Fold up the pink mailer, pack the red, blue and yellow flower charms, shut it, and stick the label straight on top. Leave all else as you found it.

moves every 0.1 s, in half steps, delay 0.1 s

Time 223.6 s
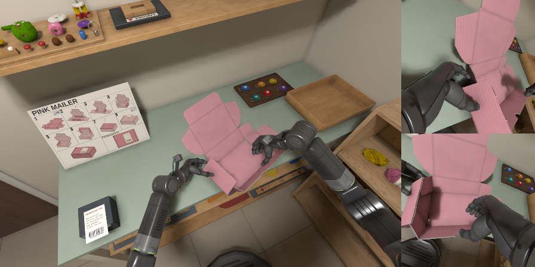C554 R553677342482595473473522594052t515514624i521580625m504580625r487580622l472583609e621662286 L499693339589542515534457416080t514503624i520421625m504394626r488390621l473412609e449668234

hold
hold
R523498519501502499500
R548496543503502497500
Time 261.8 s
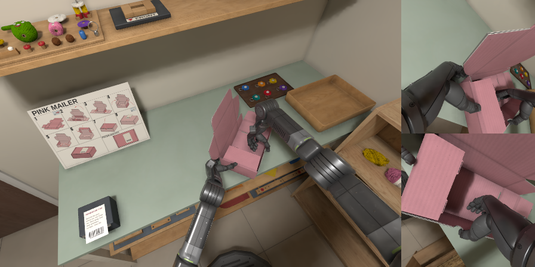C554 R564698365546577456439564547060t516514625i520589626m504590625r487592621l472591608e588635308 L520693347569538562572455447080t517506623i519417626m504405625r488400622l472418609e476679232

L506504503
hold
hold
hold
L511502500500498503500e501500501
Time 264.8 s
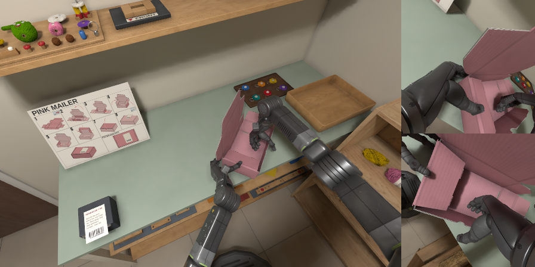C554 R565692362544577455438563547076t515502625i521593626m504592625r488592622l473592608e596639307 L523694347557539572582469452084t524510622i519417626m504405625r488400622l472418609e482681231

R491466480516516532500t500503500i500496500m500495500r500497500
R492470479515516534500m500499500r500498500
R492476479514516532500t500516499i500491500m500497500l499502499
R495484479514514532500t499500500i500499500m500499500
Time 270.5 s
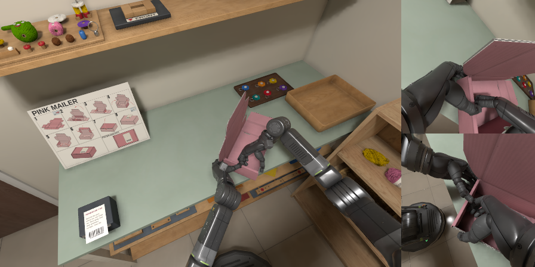C554 R549696340512586451411531533061t516507624i520583625m504582625r488578622l473579609e608657294 L525694347560538570579459455083t517509622i520417626m504405625r488400622l472418609e484681231

hold
L497500497500508500500
L497500497500514500500
L498502496506514508500
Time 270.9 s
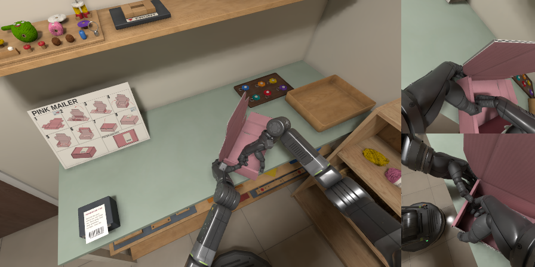C554 R549696340512586450411531533061t516507624i520583625m504582625r488578622l473579609e608657294 L525694346562538569578459453083t518509622i520417626m504405625r488400622l472418609e483681232

L500504494512510519500
L501508493515506525500
L504510493515504525500t494499500i500502500e498504490
L503510494512502517500t491500500i501500500
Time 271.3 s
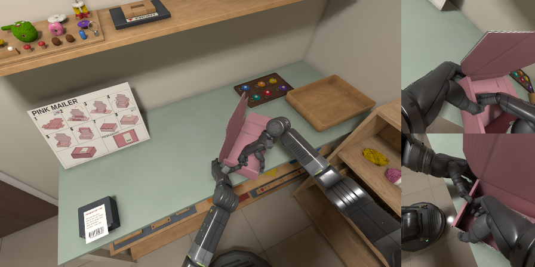C554 R549696339512586450411531533061t516507624i520583626m504582625r488578622l473579609e608657294 L525694346561540568579472446084t525510622i519417626m504405625r488400622l472418609e480681231

Lt488501500i501499500
Lt487503499
Lt486503499i500501500
hold
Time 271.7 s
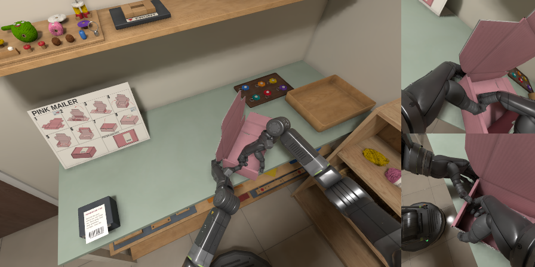C554 R549696339512586450411531533061t516507624i520583626m504582625r488578622l473579609e608657294 L524694346560540569580477445087t528511621i520414626m504405625r488400622l472418609e480681230

L503506494497500500500
L501504496490500490500
L501502499487498482500
L500498500485498478500
L499496499484498476500i500503500
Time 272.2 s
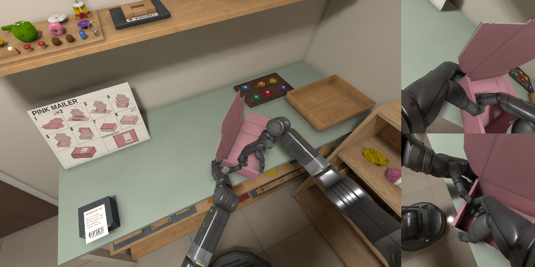C554 R549696339512586450411531533061t516507624i521582626m504582625r488578622l473579609e608657294 L525694346562540568578468447087t523512621i520414626m504405625r488400622l472418609e480680231

L497494497484498476500t496500500
L499494499487500479500t501499500i499503500
L500494497t499501500i499502500
hold
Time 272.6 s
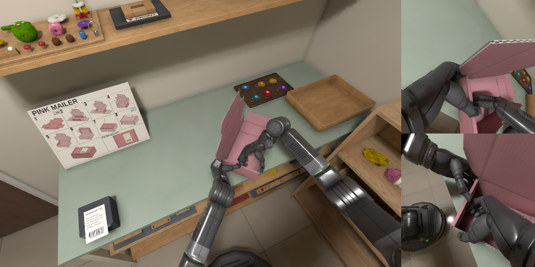C554 R549696340512586450411531533061t516507624i521582626m504582625r488578622l473579609e608657294 L524693346567536564572450453088t516512621i521414626m504405625r488400622l472418609e479680233

L500498497500500500500
hold
hold
R500498500500506500500
R500498503500514500500
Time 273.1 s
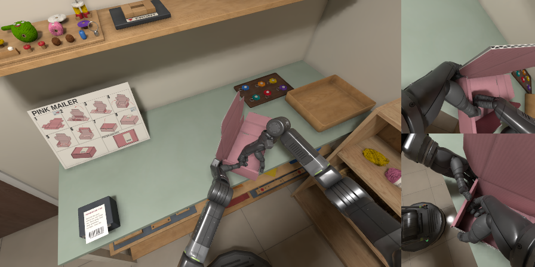C554 R549696339512586450411531533061t516507624i521582625m504582625r488578622l473579609e608657294 L524693346568536564572449453089t514513621i520413626m504405625r488400622l472418609e479679233

hold
hold
hold
Lt500488503i501514499
Li501516499
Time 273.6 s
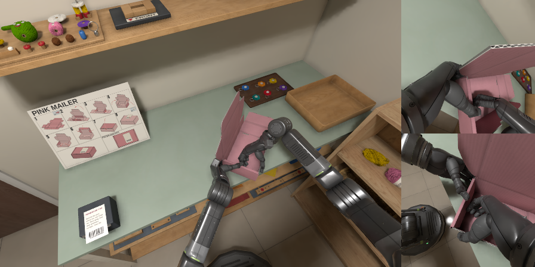C554 R549696340508586450413531538061t516506624i521581625m504582625r488578622l473579609e609658293 L524693346568536564572449453089t514513621i520413626m504405625r488400622l472418609e479679233

Li500515499
hold
Lt500497501
Lt500496501
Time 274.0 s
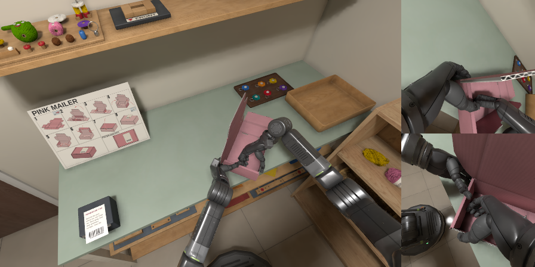C554 R549696340508586450413531538062t516506624i521582625m504582625r488578622l473579609e609658293 L524694346568537564572448454074t515502624i521421626m504405625r488400622l472418609e479679233

Lt500495501
hold
Lt499497501
Lt499498500
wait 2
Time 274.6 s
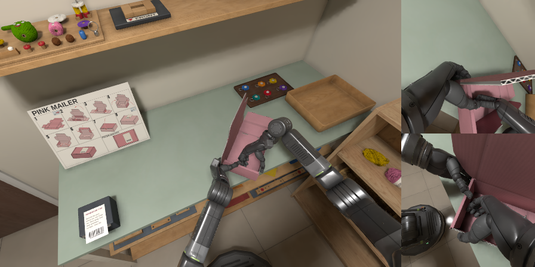C554 R549696340508586450413531538062t516506624i521582625m504582625r488578622l473579609e609658293 L524693346568537564572448454071t515499625i521421626m504405625r488400622l472418609e479679233

hold
L503498497509502508500
R499498499499500499500 L504500496515504517500
R497498497490498499500 L504502496513504515500
R497500497483494500500 Lt496502499
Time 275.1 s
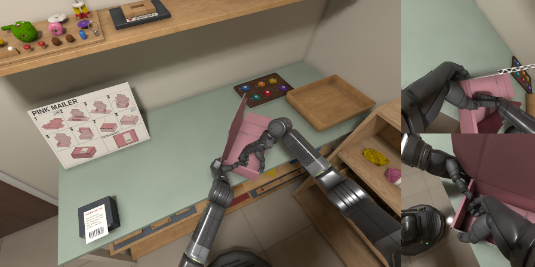C554 R549696340509586450413531538062t516506624i521582625m504582625r488578622l473579609e609658294 L524694346566537565574454451071t517499625i521422626m504405625r488400622l472418609e479680232

R496500496482492502500 Lt494504499
R496500496484492502500 Lt492505499
R497500497490496502500 Lt491505499
R498500496494498500500 Lt490503499l500499500
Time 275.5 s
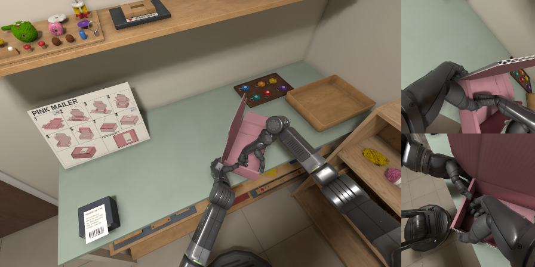C554 R549696339510580441411534531063t517505624i521583626m504582625r488578622l473579609e605655296 L524694346566537566575458449073t519502624i521423626m504405625r488400622l472418609e479680232

R498498496 Lt489500499l500499499
hold
Rt498506501
L504502496507502507500e494500497
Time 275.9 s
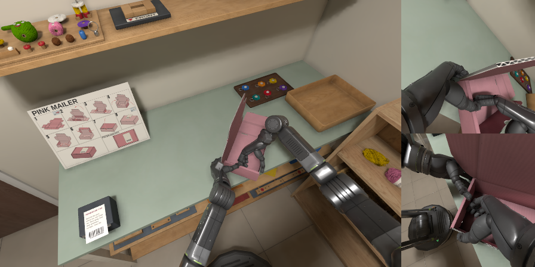C554 R549697339510579439411535530063t517504624i521583626m504582625r488578622l473579609e604655297 L524694346565537566575457450075t517504624i521424625m504405625r488400622l472417609e479680232

L504506496515504517500
Rt499511500i500497500m500498500 L504508493516506521500t492494500l501501501
Rt499515499i500494499m500497499 L504510493t490491500l502503502
Rt499520499i500492499m500496499 Lt486489500l501501501
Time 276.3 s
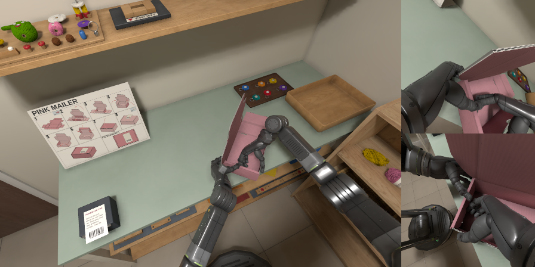C554 R549696339510579439411535530061t516506624i520582625m504581625r488578622l473579609e604655297 L524693346564538567577468445073t521503624i521424626m504405625r488400622l472417609e479680231

Rt499515500i501496500m500498500 Lt483490499
Rt499509500i501501500m500501500 Lt481491499l499499499
Rt499491500i500501500m500501500 Lt478493499l498498498
Rt497480499
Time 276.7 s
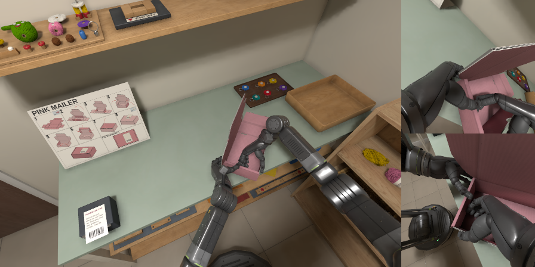C554 R549696339510579439411535530054t516509624i521577625m504580625r488578622l473579609e604655297 L525693346564538567577468445071t520499624i521422626m504405625r488400622l472416609e478680231

Rt496479498m500499500 Lt480500498l500501501
Rt496482496 Lt479500497l501502501
Rt499497499i500499500 Lt477499497
Rt501507501i500499500 Lt476496496i500505499
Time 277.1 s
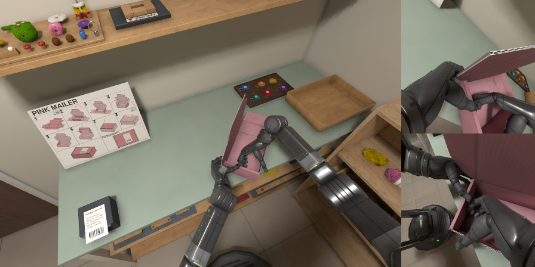C554 R548697339511578439411535530078t512485622i520577625m504579625r488578622l473579609e604655297 L524693346564537567577467445074t517504624i521425625m504405625r488400622l472417609e478680231

Rt502510502 Lt476491497i500507499
Rt501508502 Lt476487497
Rt501510502
Rt500512502
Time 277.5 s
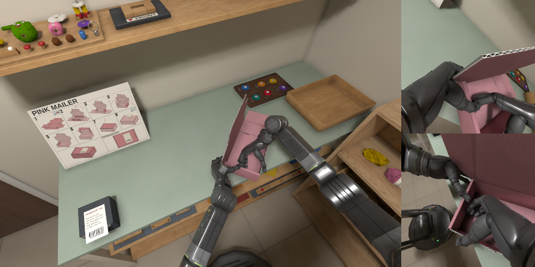C554 R549696339511578439411535530069t514494624i520576625m504579625r488578622l473579609e604655297 L525692346564537567577467445072t514503624i521427625m504405625r488400622l472418609e479680231

Rt500513502
Rt500512501 Lt480494498
Rt499510501 Lt479492498
Rt499507501 Lt478489498
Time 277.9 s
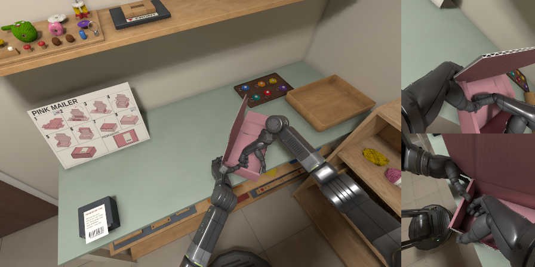C554 R549696339511578439411535530063t515499625i520576625m504579625r488578622l473579609e604655297 L525692346564537567577467445073t514503624i521426625m504405625r488400622l472418609e479680231

Rt498503501 L496514496499500504500t476486497
Rt498500500 L490508496494502503500t475483496
Rt497499500 L487510496493500502500t474482495
Rt497499500 L486518495
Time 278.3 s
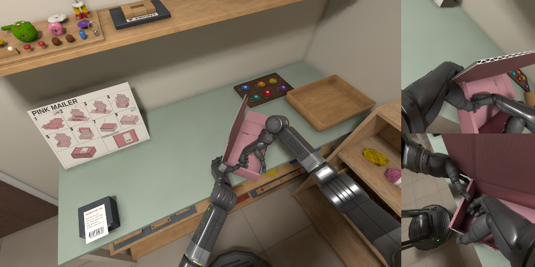C554 R549696339510578439411535530066t514497624i520576625m504579625r488578622l473579609e604655297 L525692346565538566576464446070t509501624i521427625m504405625r488400622l472418609e478680232

Rt496500500 L486526492505500510500
L486530489513502524500
Rt496504500 L487532488515502528500
Rt496506500 L490532490509502522500t478494496
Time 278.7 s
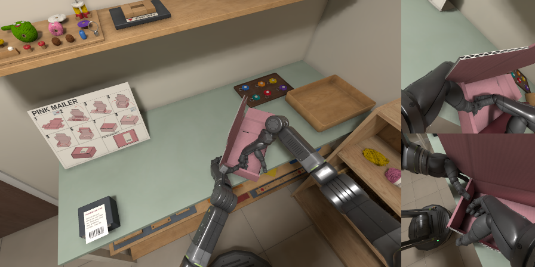C554 R549696338510579439411535530069t514493624i520576625m504579625r488578622l473579609e604655297 L524691346562539569579473445069t511501624i521429625m504405625r488400622l472418609e479681230

Rt496508500 Lt473492495
Rt496509500 Lt469490494
Rt496509501 Lt467485494
Rt495508501 L491532495t468482494
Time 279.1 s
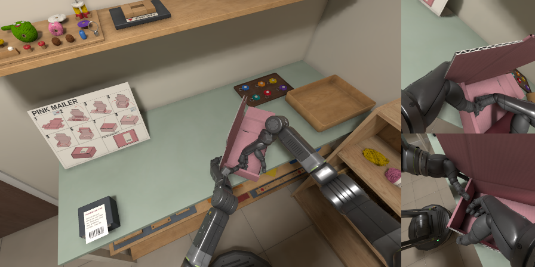C554 R549696338511579439411535530065t514498624i520576625m504579625r488578622l473579609e604655297 L523692346561539569579475444072t512504624i521430625m504405625r488400622l472418609e479681230

Rt495506501 L491528495t469479494
Rt495509502 L491526495
Rt495511502 L490526496
hold
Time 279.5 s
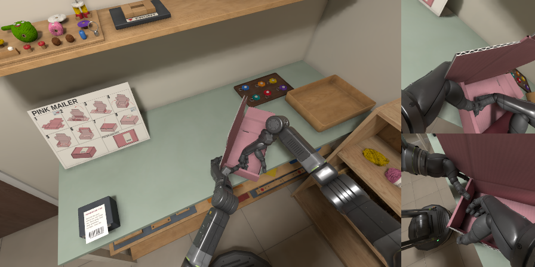C554 R549696338510579439411535530066t514497624i520576625m504579625r488578622l473579609e604655296 L524691345561540569579475444069t511500625i521428625m504405625r488400622l472418609e479681230

Rt495510501
Rt495506500 Lt472496492
Rt495503499 Lt470495491
Rt495500499 Lt468492491i500489500
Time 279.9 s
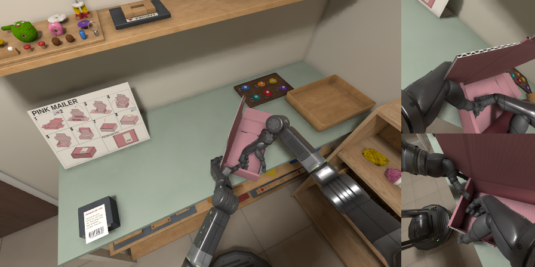C554 R549696339510579439411535530064t511499625i520576625m504579625r488578622l473579609e604655297 L523691345560540569580475445069t510500624i521429625m504405625r488400622l472418609e479681230

Rt495498498 Lt466490490i499487500
Rt496499499 Lt465490490i499486500
Rt498500500 Lt464491490i500496500
Rt500501501 Li501502500
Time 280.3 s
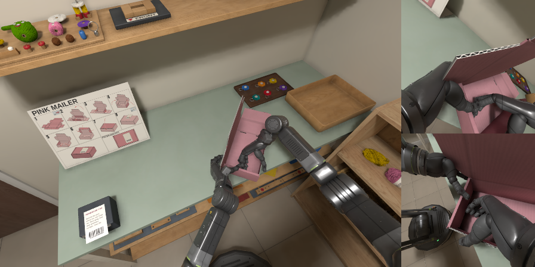C554 R549696339510579439411535530066t507496623i520576625m504579625r488578622l473579609e604655297 L524690346560539570580475445075t507500623i520415625m504405625r488400622l472418609e479681230

Rt502505502 Lt468490490i501505500
Rt503507502 Lt471489491
Rt503508502 Lt474488492
Rt503508502 Lt476489493
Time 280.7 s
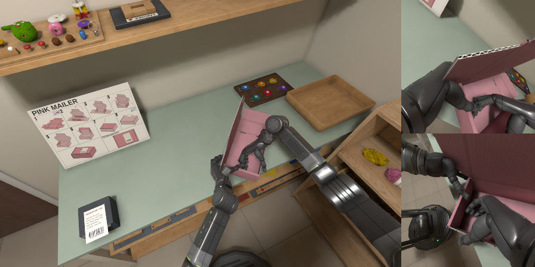C554 R549696339510579439411535530066t510497624i520576625m504579625r488578622l473579609e604655297 L524690346561538570579475445073t506500624i521420625m504405625r488400622l472418609e479681230

Rt503506501 Lt477490494
Rt502503500
Rt501500500 Lt475493495
Rt501498499 Lt472493494
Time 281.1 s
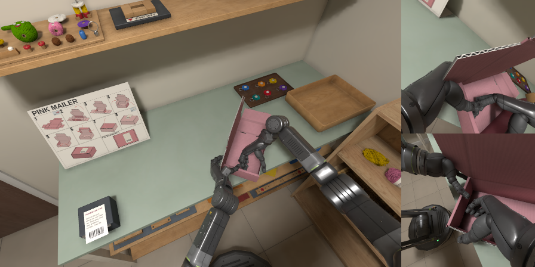C554 R549696339510579439411535530064t512498624i520576625m504579625r488578622l473579609e604655297 L523691345561539569579475444072t509499624i521420625m504405625r488400622l472418609e479681230

Rt501496499 Lt470493493
R500500500t501496499 L492532500t467492492
R504500498t501499500 L493534504t466490491
L494540503t466488490
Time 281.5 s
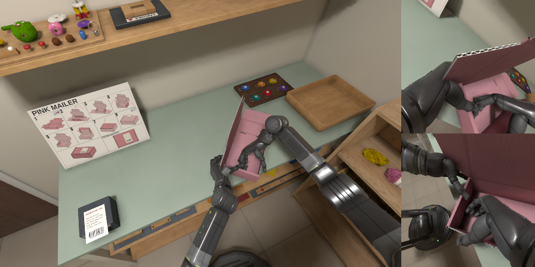C554 R549696339510579439411535530068t513494623i520576625m504579625r488578622l473579609e604655297 L523691346561539569579475444075t507503624i521420625m504405625r488400622l472418609e479681230

R503500500t500502501 L493544502t467484489
L490548499t469481489
L489550497t471480490
Rt500501500 L489550495t473480491
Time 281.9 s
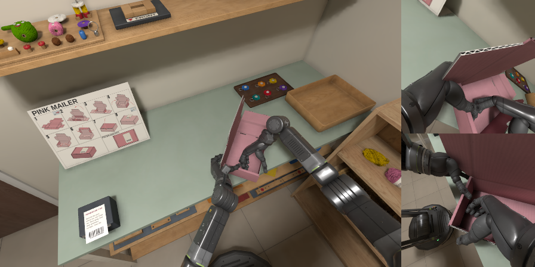C554 R550696338510579439411535530067t513496624i520576625m504579625r488578622l473579609e605655296 L524691347561539569579474444073t506500623i521420625m504405625r488400622l472418609e479680231

Lt475482493
L487548496t477485495
Lt477489497
Lt475491497
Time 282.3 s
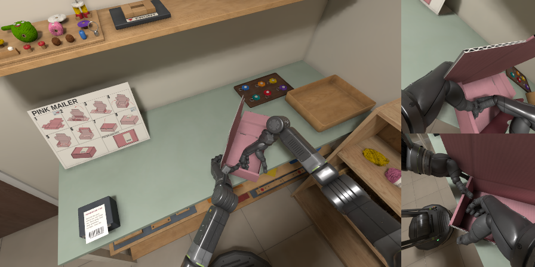C554 R550696338510579439411535530066t513497624i520576625m504579625r488578622l473579609e605655296 L524692347562540568579474444071t511498624i521420625m504405625r488400622l472418609e479680231

Lt471490496
Lt466487494
R497502503 Lt463483492
R497502506 Lt464479492
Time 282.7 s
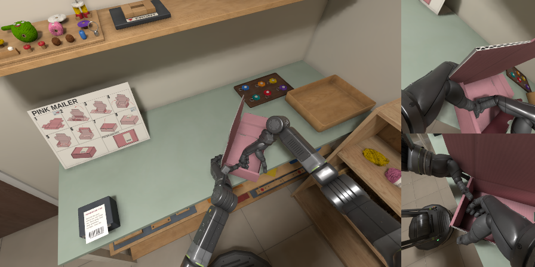C554 R550696338510579439411535530066t513497624i520576625m504579625r488578622l473579609e605655296 L524692347562539568579474444077t513504625i521420625m504405625r488400622l472418609e479680231

Lt466478491
Lt467480491
hold
hold
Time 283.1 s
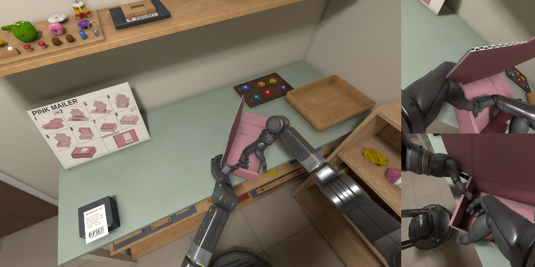C554 R550696339510579439411535530066t513497624i520576625m504579625r488578622l473579609e604655297 L524692347562539568578474444072t511499624i521420625m504405625r488400622l472418609e479680232

L489538495e497504489
L490530496
L490524496
L493520496
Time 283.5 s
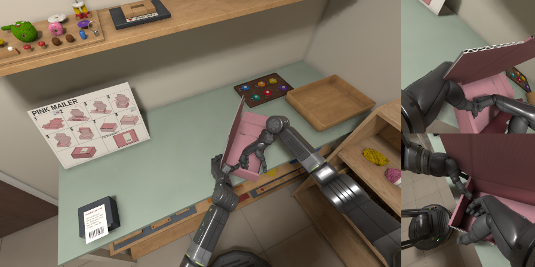C554 R550697339510579439411535530066t513497624i520576625m504579625r488578622l473579609e604655297 L524691347562540568579474444071t507498624i521420625m504405625r488400622l472418609e479680232

L493516496
L491512495
L490514493
hold
